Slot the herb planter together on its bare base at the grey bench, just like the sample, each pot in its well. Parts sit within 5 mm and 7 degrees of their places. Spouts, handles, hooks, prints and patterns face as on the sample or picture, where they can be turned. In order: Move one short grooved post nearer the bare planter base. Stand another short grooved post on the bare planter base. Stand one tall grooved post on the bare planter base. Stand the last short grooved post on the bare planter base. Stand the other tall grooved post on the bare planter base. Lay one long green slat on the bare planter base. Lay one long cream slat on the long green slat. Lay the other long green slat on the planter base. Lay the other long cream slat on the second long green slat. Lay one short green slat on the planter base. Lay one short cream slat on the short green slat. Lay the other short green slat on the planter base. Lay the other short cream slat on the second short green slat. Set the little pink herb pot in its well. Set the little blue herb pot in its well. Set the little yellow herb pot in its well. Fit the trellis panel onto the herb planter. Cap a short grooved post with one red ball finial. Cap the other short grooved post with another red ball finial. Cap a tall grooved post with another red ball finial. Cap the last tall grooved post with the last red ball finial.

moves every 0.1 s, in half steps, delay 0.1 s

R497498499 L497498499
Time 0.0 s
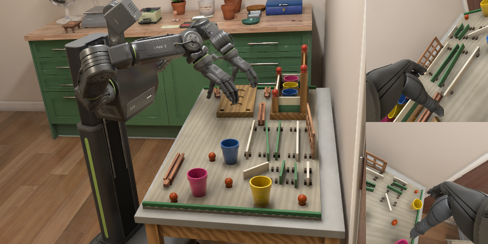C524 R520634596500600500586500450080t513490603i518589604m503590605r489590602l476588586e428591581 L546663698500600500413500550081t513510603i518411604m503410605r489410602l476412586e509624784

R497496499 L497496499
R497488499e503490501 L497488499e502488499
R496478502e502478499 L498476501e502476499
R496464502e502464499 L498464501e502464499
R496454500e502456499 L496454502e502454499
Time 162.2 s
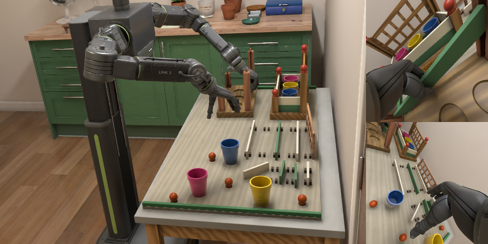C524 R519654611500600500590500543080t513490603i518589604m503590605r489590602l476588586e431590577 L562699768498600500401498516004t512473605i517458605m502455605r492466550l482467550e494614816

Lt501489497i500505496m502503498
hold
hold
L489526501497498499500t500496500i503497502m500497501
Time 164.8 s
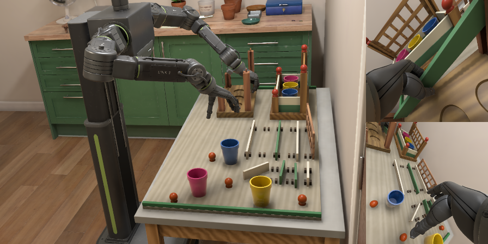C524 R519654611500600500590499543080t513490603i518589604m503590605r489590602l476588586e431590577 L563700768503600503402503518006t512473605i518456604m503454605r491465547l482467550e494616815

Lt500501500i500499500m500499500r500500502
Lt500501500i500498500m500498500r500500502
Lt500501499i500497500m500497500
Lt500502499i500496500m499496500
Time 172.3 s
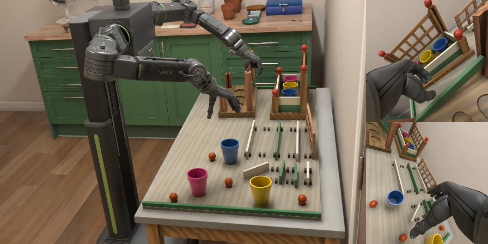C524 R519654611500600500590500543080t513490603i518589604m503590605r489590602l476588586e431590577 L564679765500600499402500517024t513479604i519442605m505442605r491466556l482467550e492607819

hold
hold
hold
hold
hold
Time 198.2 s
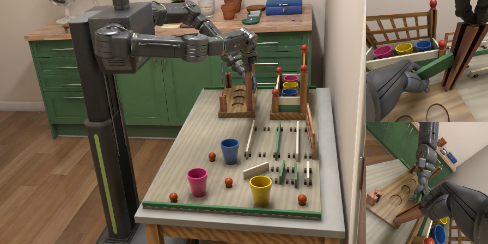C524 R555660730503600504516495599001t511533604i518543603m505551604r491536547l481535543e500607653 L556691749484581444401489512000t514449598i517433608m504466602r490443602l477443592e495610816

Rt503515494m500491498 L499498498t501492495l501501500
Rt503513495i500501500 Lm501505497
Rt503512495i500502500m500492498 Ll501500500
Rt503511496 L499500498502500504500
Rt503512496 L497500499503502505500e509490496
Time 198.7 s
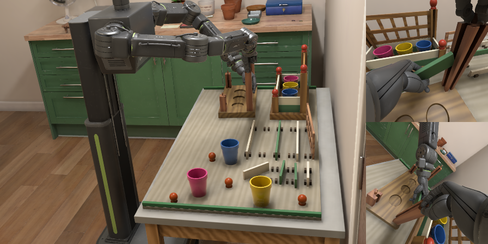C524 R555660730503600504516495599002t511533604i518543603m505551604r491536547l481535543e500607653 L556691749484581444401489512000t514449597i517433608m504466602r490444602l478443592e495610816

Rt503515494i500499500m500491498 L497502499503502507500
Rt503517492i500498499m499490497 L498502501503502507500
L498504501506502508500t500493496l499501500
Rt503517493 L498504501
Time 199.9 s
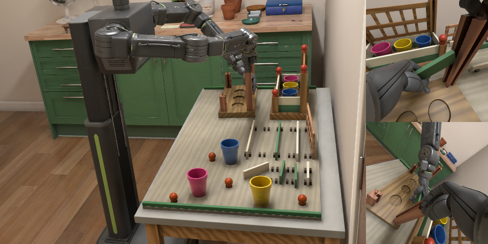C524 R555660730503600504516495599001t511533603i518542602m504552604r491536547l481535543e500607653 L556693750478583449402482513000t514447597i517433608m504468601r490444602l477443592e497609815

L499504498500500500500
L497504499500498500500
L497504499501498502500
L499506498501498502500m500501500
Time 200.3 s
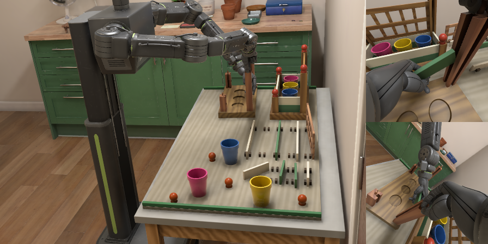C524 R555660730503600504516495599001t511533603i518542602m504552604r491536547l481535543e500607653 L556693750478584450402482513000t514447597i517433608m504468601r490444602l477443592e498609815

L499506498502500499500
L499506498
Lt502493495
L498504496498498501500m500501499
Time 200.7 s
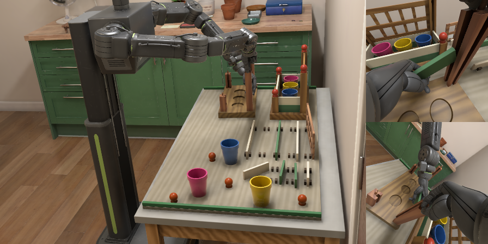C524 R555660730503600504516495599001t511533603i518542602m504552604r491536547l481535543e500607653 L556694750478585452402482513000t514447596i517433608m504467602r490444602l477443592e498609814

hold
hold
hold
hold
L499500498500500500500
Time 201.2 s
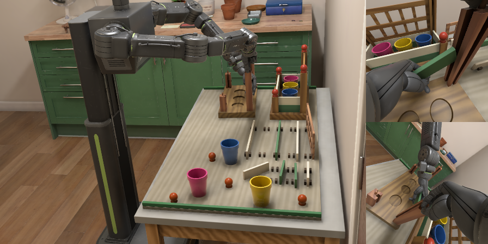C524 R555660730503600504516495599001t511533603i518542602m504552604r491536547l481535543e500607653 L556694750478585452402482512000t516446596i517433608m504467601r490444602l477443592e498609814

hold
hold
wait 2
Lt500497499i500498500m500501500
Lt499504503i500493499m500498501
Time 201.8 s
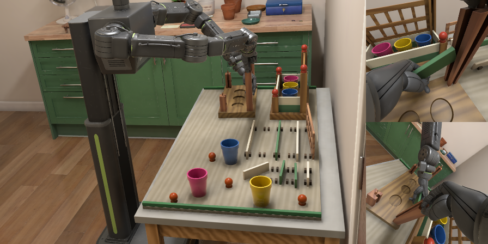C524 R555660730503600504516495599001t511533603i518542602m504552603r491536547l481535543e500607653 L556694750478585453402482513000t516446596i517433608m504467602r490444602l477443592e498609814

Lt498512506i500487498m499496502l500499500
Lt498514506i500487498m499495503
Lt498511505m499495503
Lt499498499i500502500m500497500
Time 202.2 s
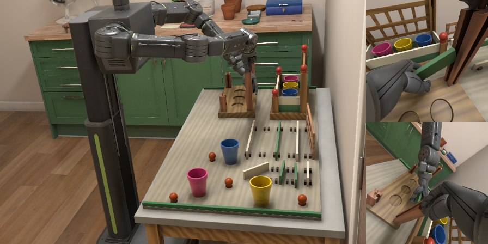C524 R555660730503600504516495599001t511533603i518542602m504552603r491536547l481535543e500607653 L556694750478585452402482513002t514457601i517420606m503464604r490444602l477442592e498609814

Lt501484492i500511502m501501498l500501500
Lt498506502i500501499m500496501r500505500l500504500
Li500498499r500506500l500505500
Lt498512505r500506500l500505500
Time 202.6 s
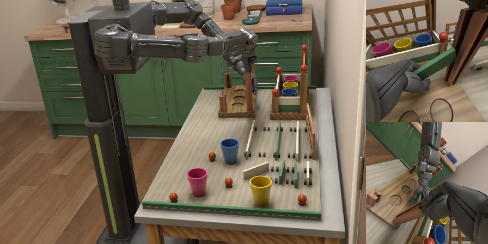C524 R555660730503600504516495599001t511533603i518542602m504552603r491536547l481535543e500607653 L556694750478585452402482513002t514456602i517423606m504461604r490447603l476446592e498609814

Li500501499r500506500l500505500
Lr500506500l500505500
Li500503500r500506500l501505500
Lt499505501i500505500r500505499l501499500
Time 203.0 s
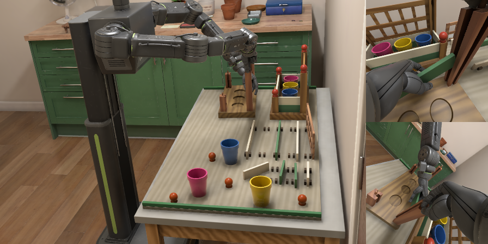C524 R555660730503600504516495599001t511533603i518542602m504552603r491536547l481535543e500607653 L556694750478585452402482513006t514461603i517424605m504460605r490454603l476451592e498609814

Li500505500
Li500504500
L500502500502500499500i500505500r500501500
L500504500504500498500t499502500i500505500
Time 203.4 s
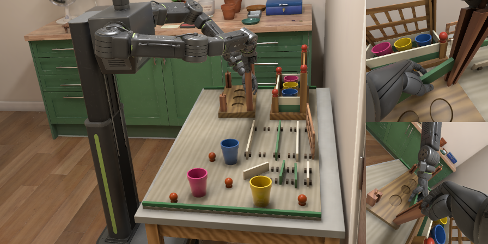C524 R555660730503600504516495599001t511533603i518542602m504552604r491536547l481535543e500607653 L556694750478585452402482512008t513465604i517430605m503459605r490457602l477449592e498609814

L502508499506502499500i500505500
L499510498i500505500
L499510498506500499500t499502500i500505500
L497508499i500505500
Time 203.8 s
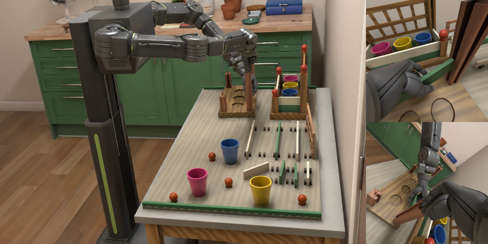C524 R555660730503600504516495599001t511533603i518542602m504552604r491536547l481535543e500607653 L556695750478586455402482513007t513466604i517436605m503458605r490458602l477449592e498609814

L500506500506498499500i501505500
L500506500504500500500t500501500i501505500
L500506500504500500500i500505500
L500508500504502498500t500501500i500505500
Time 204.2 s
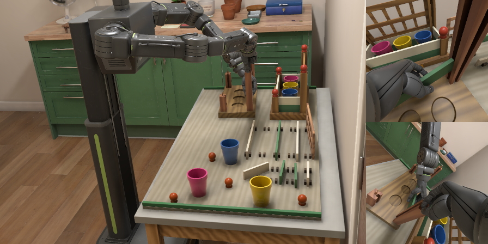C524 R555660730503600504516495599001t511533603i518542602m504552604r491536547l481535543e500607653 L556697751479588457402482512005t512468604i518443605m503458605r490458602l477449592e499610813

L500508500505500497500i500505500
L500508500i500505500
L500506500504500500500t500501500i500505500
Li500506500
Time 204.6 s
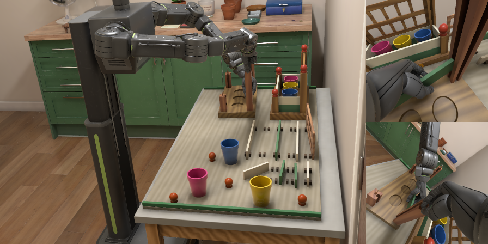C524 R555660730503600504516495599001t511533603i518542602m504552604r491536547l481535543e500607653 L556698751480589459402483511003t512469604i518448606m503458605r490458602l477449592e499611813

Li500506500
Li500506500
Li500506499
Lt501490497i499506498m500503499r500504500
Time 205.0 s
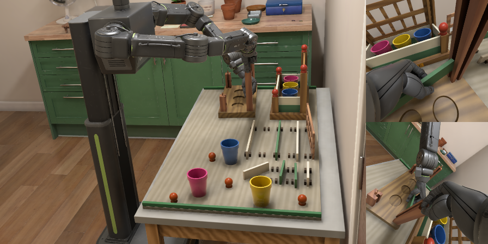C524 R555660730503600504516495599001t511533603i518542602m504552604r491536547l481535543e500607653 L557699751479589460402482511001t512470604i518455606m503458605r490458602l477449592e499611813

Lt503479491i499510495m500506497l500501500
Lt504472486i499512493m501507496
L497500499t503477488i499512494
Li498513493m501506497l500501500
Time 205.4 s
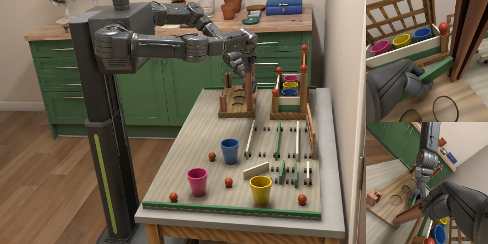C524 R555660730503600504516495599001t511533603i518542602m504552604r491536547l481535543e500607653 L557699751479589460402482511000t513460601i520457604m504461604r490462602l477450592e499611813

Li496513494
Ll500501500
Lr500499500l501502500
Lt502482490r499500500
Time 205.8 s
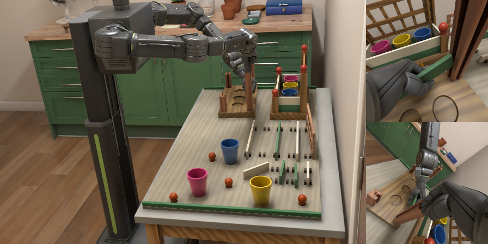C524 R555660730503600504516495599001t511533603i518542602m504552604r491536547l481535543e500607653 L556699751479589460402482511000t514459601i521458604m506461604r490462602l477451592e499611813

L498500496502500499500
L498504496506500495500l500501499
L498506496514500491500r501500500
L500510496518500487500
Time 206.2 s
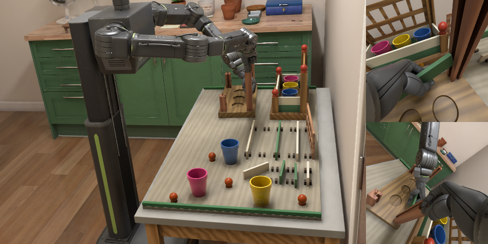C524 R555660730503600504516495599001t511533603i518542602m504552604r491536547l481535543e500607653 L556699751481591462402484511000t514459601i522458604m506461604r489462602l477453591e499612813

L500512496522500485500l501500500
L500514496524500485500t502482490i495511495
L500514496522500485500
L500514496520500486500
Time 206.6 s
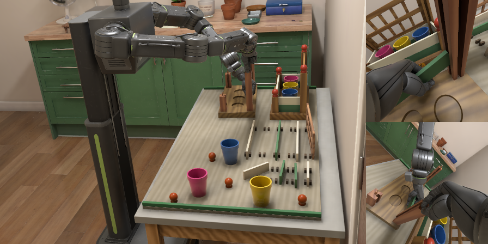C524 R555660730503600504516495599001t511533603i518542602m504552604r491536547l481535543e500607653 L557702751490597477401492509000t515459601i522458604m506461604r490462602l477453591e499616812

L500512496518500487500
L498512496517500490500
L498512496515500491500
L499510498514500491500
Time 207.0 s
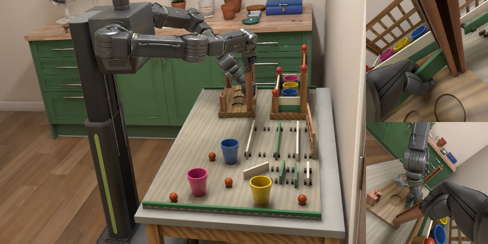C524 R555660730503600504516495599001t511533603i518542602m504552604r491536547l481535543e500607653 L557704751496599487400498509000t515458601i522459604m506461604r490462602l477453591e499619810

L501508497512500492500t501485492i494509495
L501506497t500493497i495505498m498504499l500499500
Lt500497499i496504498m498501499r500496500
Lt500496498
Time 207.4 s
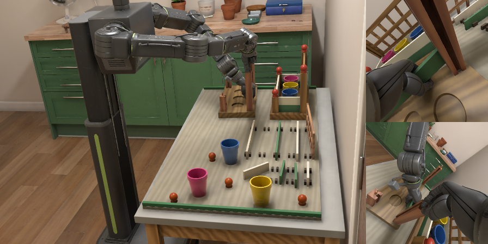C524 R555660730503600504516495599001t511533603i518542602m504552604r491536547l481535543e500607653 L557705751500600492400501509000t513459602i519456605m504462604r490461602l477452591e500620809

Lt501495498i498508497
Ll500499500
Li499507497
Lt501500500i499504498m500497500r499497500l500498501
Lt501509502i500496499m500490501r499492500l500495501
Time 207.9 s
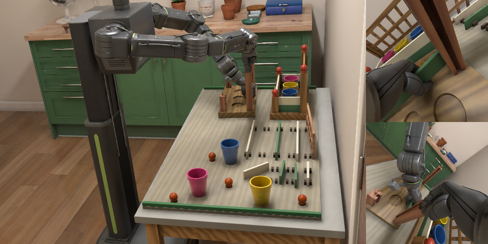C524 R555660730503600504516495599001t511533603i518542602m504552604r491536547l481535543e500607653 L557705751500600492400501509000t512459602i518456605m503461604r490458602l477451591e500620809

Lt500515503i500492500m500487502r500492500l500494500
Lt500515503i500492500m500489501r500491500
Lm500493501
Lm500497500r500497500
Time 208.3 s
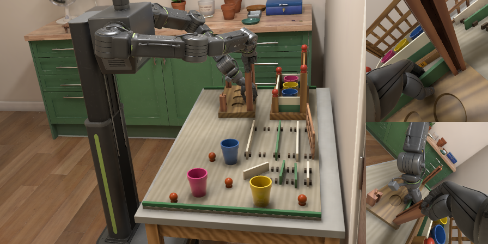C524 R555660730503600504516495599001t511533603i518542602m504552604r491536547l481535543e500607653 L557705751500600492400501509012t512473604i518448605m503448605r489448602l477445592e500620809

hold
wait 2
R496500495 Lt500506500i500495500m500495500r500495500l500494500
R497482493 Lt500507500i500493500m500493500r500493500l500493500
R493466481499504503500 Ll500494500
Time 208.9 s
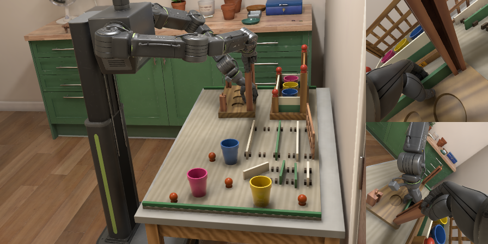C524 R555660730503600504516496599000t512539601i518543602m504549604r491536547l481535543e500607653 L557706751500600492400500509024t512479604i518442605m503443605r489442602l477440592e500620809

R485456463499508503500t502508497i501500500m500493498 L497494497
R473466429498516501500t500488505i501505503m501504503r501498508l501498507 L495482498502500499500m500498500
R465482397498522501500t500488504i501504502e483466382 L495466498t500501500
R466494399500522500500e481472392 L497462499
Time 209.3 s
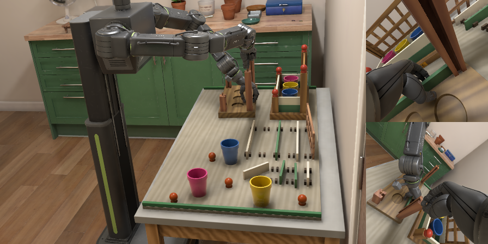C524 R552654722502600503522497598000t512538602i519547605m505547604r492535551l482533547e500603644 L557704751500600493400501509029t512481604i518439605m503439605r489439602l477438592e499620809

R479498435501514502500t500495501 L497474497e503484505
L498490501
hold
R498500501
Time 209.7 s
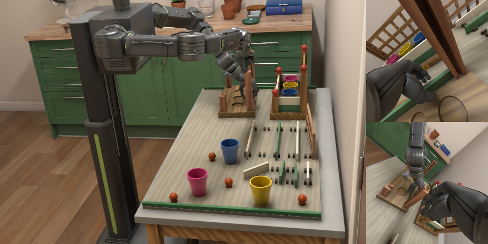C524 R549654711502600503530497595006t512530604i520549605m505549605r492534555l482533550e497599630 L557700750500600493400501509030t512482604i518439605m503439605r489439602l477438592e499617811

hold
hold
R490496474502506499500 L497480499
R484496450501512497500 L499464507
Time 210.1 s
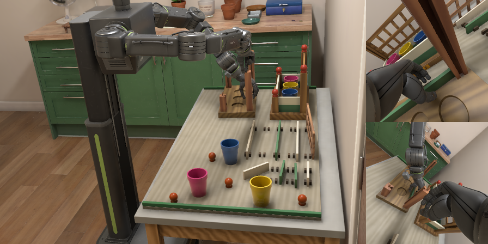C524 R549654711502600503530497595006t512530604i520549605m505549606r492534555l482533550e497599629 L557699751500600493400500509030t512482604i518439605m503439605r489439602l477438592e499616811

R474496415499520498500 L501444526504500498500
R466498392500524500500e456474406 L503440545506500499500e487478515
R461498377500528500500 L505460568508500498500e472466530
R461500373498528501500 L508488578508500498500
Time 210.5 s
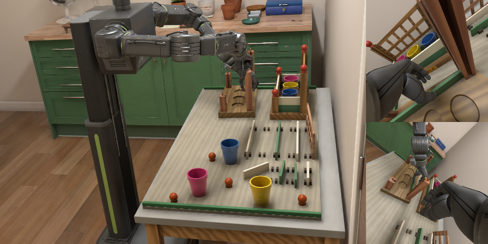C524 R544653694504600503543496590006t512530604i520549605m505549606r492534555l482533550e490594613 L558690758500600496400501509030t512482604i518439605m503439605r489439602l477438592e495611816

R460500371499530503500 L507514567508500498500
R460502371499530503500 L504526547
R460502371499530503500 L502520523
R460504371497528503500e415494427
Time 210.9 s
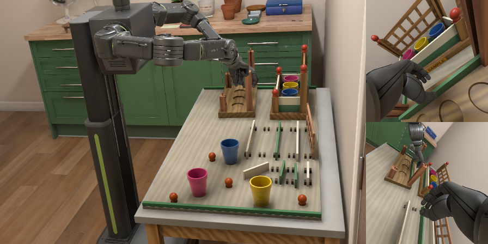C524 R538653674504600502557496582006t512530604i520549605m505549606r492534555l482533550e479592600 L560693768501600499400501509030t512482604i518439605m503439605r489439602l477438592e493609818

R460506371497528503500e412494435 L498500501
R460508371499530503500e409498441
R460510371499530503500
R460510371499530503500
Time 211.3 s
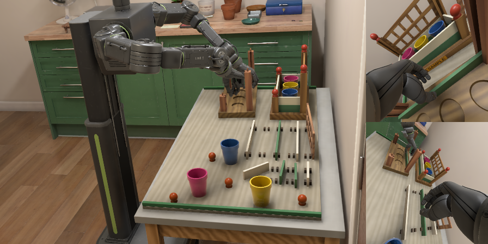C524 R530655648502600501573498569006t512530604i520549605m505549606r492534555l482533550e458592584 L560694768501600499400501509030t512482604i518439605m503439605r489439602l477438592e493610818

R461516373499530503500
R462520374499530503500
R461528377499528503500
R463532383499528503500
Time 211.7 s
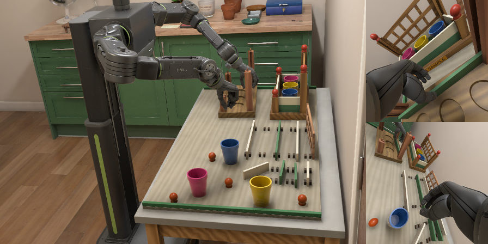C524 R524658626501600501584499554006t512530604i520549605m505549606r492534555l482533550e441595578 L560694768501600499400501509030t512482604i518439605m503439605r489439602l477438592e493610818

R468530402498524501500
R477524427498518501500
R485514458498510501500
hold
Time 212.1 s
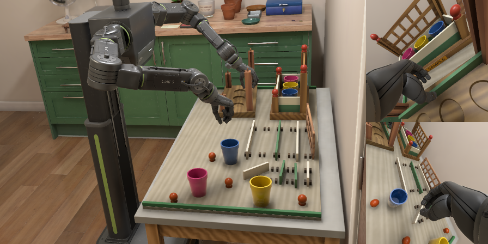C524 R519663611500600500590499544006t512530604i520549605m505549606r492534555l482533550e431597577 L560694768501600500400501509030t512482604i518439605m503439605r489439602l477438592e493610818

R498500496
hold
hold
hold
hold
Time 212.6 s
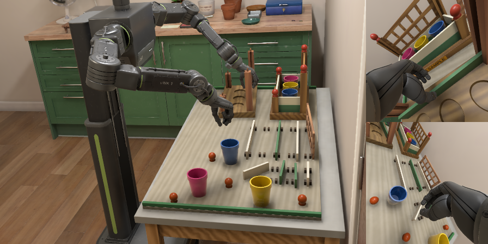C524 R519663611500600500590500543006t512530604i520549605m505549606r492534555l482533550e431597577 L560694768501600500400501509030t512482604i518439605m503439605r489439602l477438592e493610818

hold
L496498502
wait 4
Lt500503501i500496501m500499501r500501500
Lt500512502i501487502m500491502r501510496l501505499
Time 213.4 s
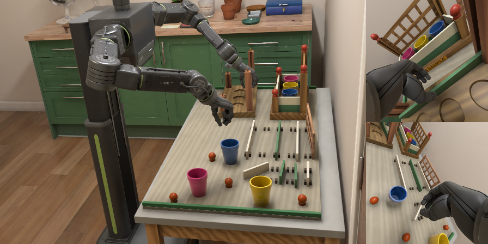C524 R519663611500600500590500543006t512530604i520549605m505549606r492534555l482533550e431597577 L559694768501600500400501509031t512483605i518438606m503439605r489439602l477438592e493609818

Lt500521501i501481501m501481502r502524479l504519492
Lt500524498i502477498m502476500r502526462l506528477
Lm502480498r502514464l504524465
Lm501489498r501503476l502509469
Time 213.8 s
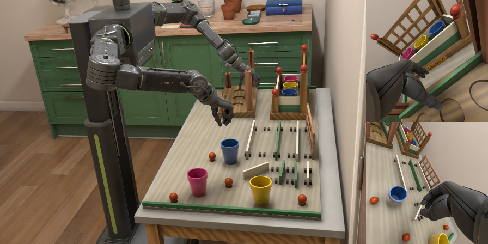C524 R519663611500600500590500543006t512530604i520549605m505549606r492534555l482533550e431597577 L559694768501600500400501509076t512505605i519416606m505417607r492466573l481463576e493609818

Lr500500492l501501484
hold
Lt501498501i500503501m500502500r500500497l500500497
Lt500492501i500508501m500508500
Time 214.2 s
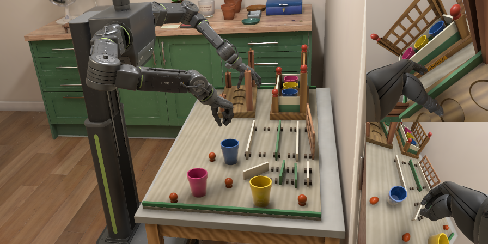C524 R519663611500600500590500543006t512530604i520549605m505549606r492534555l482533550e431597577 L559694768501600500400501509081t512510604i520412605m505411605r492467558l483467552e493609818

Lt500489501i500512501m500512500
Lt500489501i500510500m500511500
Lt500493500i500509499m500512500
Lt500496499i500510500m500512500
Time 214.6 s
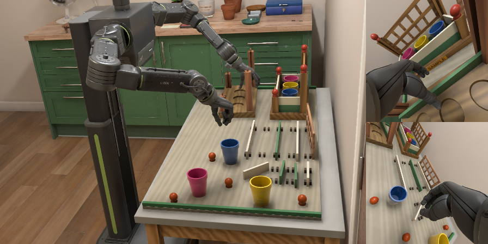C524 R519663611500600500590500543006t512530604i520549605m505549606r492534555l482533550e431597577 L559694768501600500400501509061t512498606i520425606m505423605r492466555l482467550e493609818

Lt500497498i500511500m500512500
Lt500492499i500512500m500512500
Lt500489500i500511500m500511500
Lt500488500i500506500m500506500
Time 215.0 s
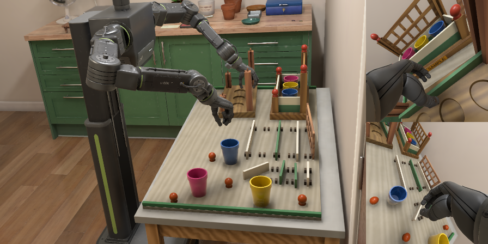C524 R519663611500600500590500543006t512530604i520549605m505549606r492534555l482533550e431597577 L559694768501600500400501509037t512489604i520440606m505440606r492466555l482467550e493609818

Lt500489500i500503500m500503500
Lt500496499i500504499m500504499
Lt502483495i499511497m500510496r500500498l501500498
Lt500497500i501500500m501500500r500500501l501500500
